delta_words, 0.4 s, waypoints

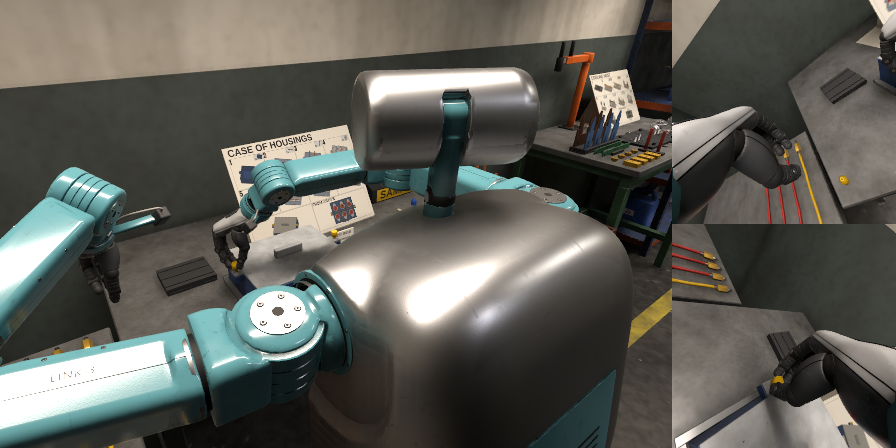R -220 490 752, 0 100 0, -90 0 43, 7, tips 15 35 124, 21 59 125, 4 56 125. L -373 411 552, 1 100 0, 72 0 -69, 26, tips 15 -26 124, 21 -67 125, 4 -67 125. Base. Camera 1463, 0 47 88, 100 0 0

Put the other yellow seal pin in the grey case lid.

R right 2 down 8 tipaway 0 close 7t500512496i499493497m500495498 L away 1 close 1t500500500i500500500m500500500 B500500500
